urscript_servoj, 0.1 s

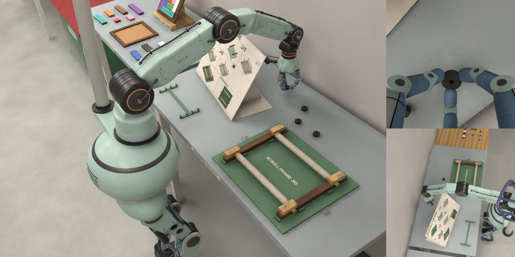R joints 0 61 54 0 60 -9, 666 -5 46, 0 0 -100, 99 15 0, 22, tips 0 -18 147, 17 10 147, -17 10 146. Torso joints 314. Base. Camera -298 -1018 1047, 33 67 -66, 86 -51 -10
servoj([0.0074, 1.0732, 0.9436, 0.0019, 1.0390, -0.1613])
rq_move(215)
set_thumb([0.000, -0.018, 0.147])
set_index([0.017, 0.010, 0.147])
set_middle([-0.017, 0.010, 0.146])
set_torso([0.314])
set_base([0.000, 0.000, 0.0000])

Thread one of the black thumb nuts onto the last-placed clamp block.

servoj([0.0381, 1.0351, 0.9643, 0.0083, 1.0646, -0.2299])
rq_move(242)
set_thumb([0.000, -0.013, 0.145])
set_index([0.011, 0.007, 0.144])
set_middle([-0.013, 0.008, 0.144])
